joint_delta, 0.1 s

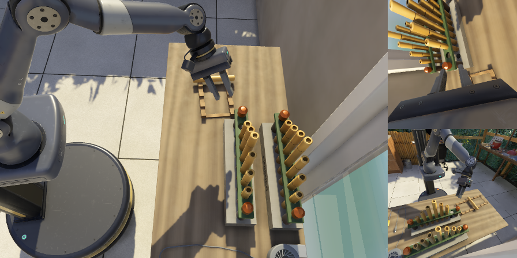R joints -15 47 63 134 -62 -40, 680 16 190, 38 -56 -74, -85 10 -51, 31. Torso joints 478. Base. Camera 508 -436 903, 9 44 -89, 99 -15 3

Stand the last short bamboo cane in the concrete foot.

R484479549479543629500 B500500500
